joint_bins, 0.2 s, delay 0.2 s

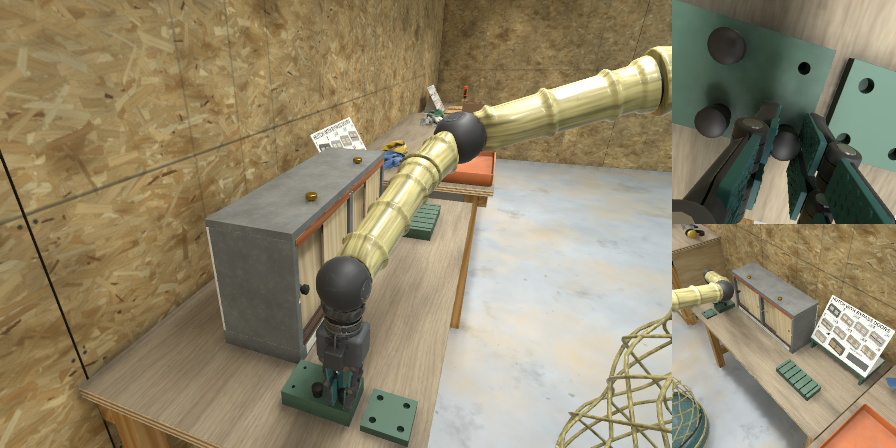R joints 73 7 80 71 77 73 -10, 777 155 68, 1 0 -100, -98 22 -1, 18. Torso joints 799. Base. Camera 703 652 632, 15 -90 -42, -99 -16 -1

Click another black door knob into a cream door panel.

136 142 120 157 100 126 151 0 127 128 128 128
